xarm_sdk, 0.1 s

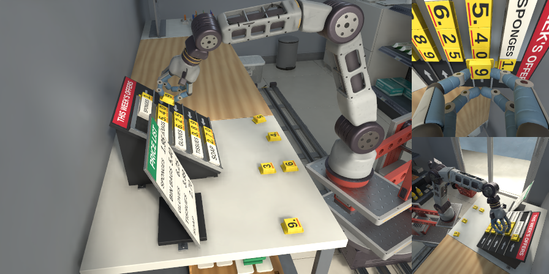R 902 -306 206, 31 -49 -81, 79 -34 51, 31, tips 18 -23 146, 18 24 146, -18 7 142, -18 -8 141. Base. Camera 1222 575 629, -38 -75 -55, -88 47 -4
arm.set_servo_cartesian([902.3, -306.0, 205.8, 148.0, 16.7, 56.8])
arm.set_gripper_position(207)
arm.move_thumb(18.4, -23.0, 146.1)
arm.move_index(18.4, 23.6, 146.3)
arm.move_middle(-18.4, 7.2, 141.7)
arm.move_ring(-18.4, -7.8, 141.4)
base.move(0.0, 0.0, 0.0)

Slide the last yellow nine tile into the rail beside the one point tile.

arm.set_servo_cartesian([922.0, -353.0, 219.7, 144.6, 16.4, 56.2])
arm.set_gripper_position(107)
arm.move_thumb(18.4, -10.8, 142.2)
arm.move_index(18.4, 6.3, 140.6)
arm.move_middle(-18.4, 6.9, 141.2)
arm.move_ring(-18.4, -6.8, 140.9)
base.move(-0.1, -0.1, 0.0)
